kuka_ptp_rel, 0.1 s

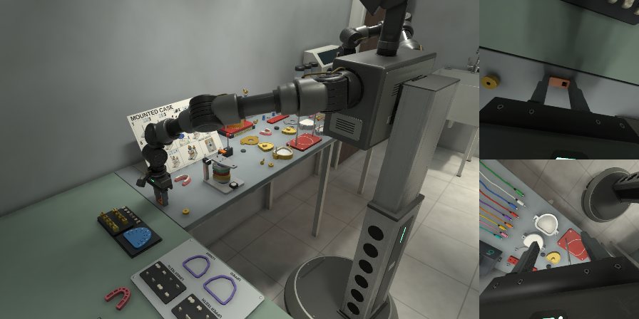R joints 122 53 -123 123 -75 12 98, 435 -368 251, 0 0 -100, -85 53 0, 81. L joints 79 55 -122 46 -54 22 7, 487 668 13, 0 0 -100, 99 13 0, 37. Torso joints 833. Base. Camera -458 1040 755, 67 -55 -50, -63 -78 0

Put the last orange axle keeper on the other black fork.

L: PTP_REL {A1 0.57, A2 0.31, A3 0.00, A4 0.54, A5 -0.43, A6 -0.26, A7 -0.07}
L: GRIP(1.4)
